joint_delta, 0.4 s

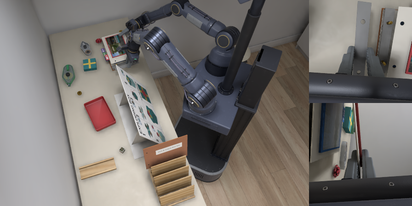R joints 13 80 -12 46 87 76 -52, 710 -120 82, 39 92 -7, -15 14 98, 5. L joints -21 54 0 86 -45 48 -80, 554 62 79, 21 16 -96, 74 -67 5, 21. Torso joints 579. Base. Camera -51 975 1394, 22 -47 -85, -90 -43 0

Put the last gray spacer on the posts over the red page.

R491483509550505494465495 L500500500500500500500479 B500500500
